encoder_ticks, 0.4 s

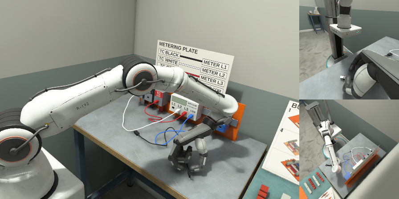R joints 26 60 58 -52 133 172, 509 -289 13, -38 -31 -87, -56 83 -5, 7, tips 25 46 154, 25 88 156, 9 61 105, -14 57 94, -30 55 85. Torso joints 513. Base. Camera -101 -543 596, 72 55 -42, 63 -77 8
2344,2730,2709,1455,3559,4006,7,25,46,154,25,88,156,9,61,105,-14,57,94,-30,55,85,513,0,0,2048

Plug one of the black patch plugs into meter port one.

2345,2741,2688,1444,3571,4001,9,23,45,156,24,88,156,9,62,105,-14,57,94,-30,55,84,513,0,0,2048
